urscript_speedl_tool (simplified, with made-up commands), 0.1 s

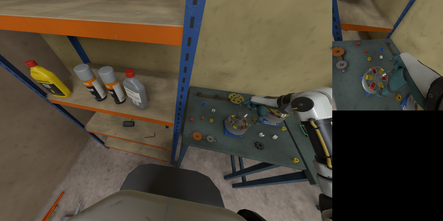R 397 447 322, -10 99 -3, -41 -2 91, 71, tips 15 -12 123, 16 106 124, 6 43 77, -10 40 66, -21 39 60. Base. Head 9 51. Camera 604, -1 79 61, 100 1 0

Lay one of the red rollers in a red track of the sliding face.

speedl(in_tool([0.000, 0.001, -0.044, 0.00, 0.00, 0.00]), a=5)
rq_move(100)
set_thumb([0.000, 0.173, 0.021])
set_index([-0.014, -0.119, 0.023])
set_middle([0.000, 0.000, 0.000])
set_ring([0.000, 0.000, 0.000])
set_little([0.000, 0.000, 0.000])
set_base([0.000, 0.000, 0.00])
set_head([0.00, 0.00])
